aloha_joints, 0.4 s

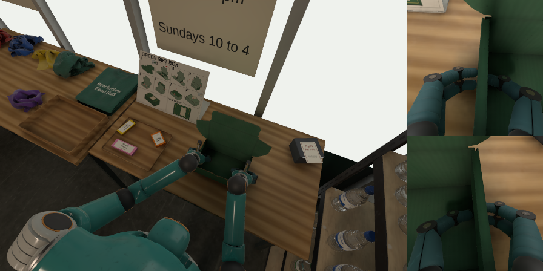R joints 31 -1 -11 96 -12 -81 109, 566 -131 17, 64 -6 -77, -3 -100 6, 11, tips 0 -13 128, 12 15 133, -12 15 131. L joints 37 11 -27 95 -5 -85 129, 563 109 19, 63 10 -77, 7 -100 -7, 10, tips 0 24 130, 12 -4 130, -12 -4 129. Torso joints 482. Base. Camera 128 -106 904, 51 23 -83, 44 -90 2
[0.641, 0.188, -0.470, 1.658, -0.089, -1.490, 2.253, 0.08, 0.000, 0.024, 0.130, 0.012, -0.004, 0.130, -0.012, -0.004, 0.129, 0.535, -0.012, -0.187, 1.682, -0.217, -1.413, 1.897, 0.09, 0.000, -0.013, 0.128, 0.012, 0.015, 0.133, -0.012, 0.015, 0.131, 0.482, 0.000, 0.000, 0.000]

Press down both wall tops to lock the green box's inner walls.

[0.738, 0.192, -0.392, 1.670, 0.075, -1.659, 2.189, 0.24, 0.000, 0.025, 0.130, 0.012, -0.022, 0.130, -0.012, -0.021, 0.130, 0.657, -0.010, -0.104, 1.689, -0.095, -1.639, 1.823, 0.22, 0.000, -0.021, 0.129, 0.012, 0.024, 0.130, -0.012, 0.023, 0.130, 0.483, 0.000, 0.000, 0.000]
